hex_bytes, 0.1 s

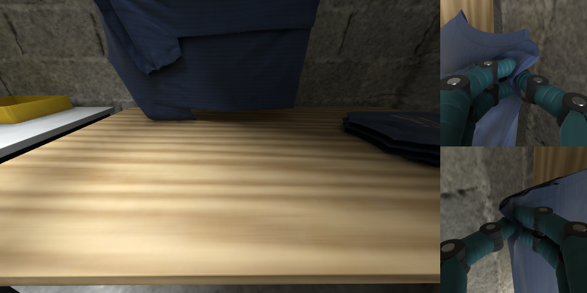R 260 -208 552, -1 67 75, 1 75 -67, 0, tips 0 -6 143, 12 7 145, -12 7 146. L -344 -207 552, -1 67 74, 1 -74 67, 0, tips 0 9 145, 12 -5 146, -12 -3 146. Base. Head 0 28. Camera 199, 0 47 88, 100 0 0

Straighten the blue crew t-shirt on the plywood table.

7FF8A67F97AF803800FFF8008008008008008008008008008007567FB84D7F87F8FFF800800800800800800800800800800800800800800
